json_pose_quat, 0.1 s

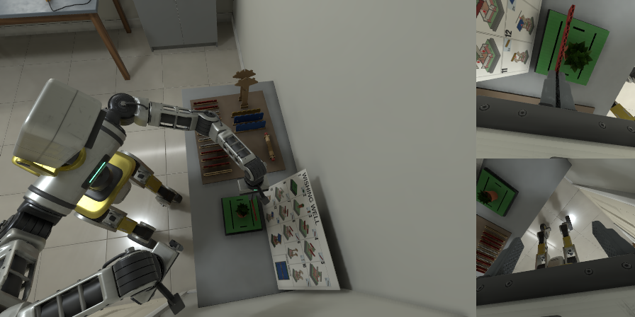R 450 -143 449, 0 0 -100, -10 -100 0, 110. L 568 200 175, 10 -15 -98, -80 -59 1, 3. Base. Camera 584 -62 1123, -13 38 -92, 91 42 4
{"right": {"position": [0.450, -0.143, 0.449], "rotation": [0.002, 0.999, -0.048, 0.002], "gripper": 0.110}, "left": {"position": [0.568, 0.200, 0.175], "rotation": [0.044, 0.889, -0.449, 0.079], "gripper": 0.003}, "base": [0.000, 0.000, 0.000]}

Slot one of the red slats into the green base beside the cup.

{"left": {"position": [0.576, 0.198, 0.144], "rotation": [0.044, 0.875, -0.476, 0.081], "gripper": 0.000}}
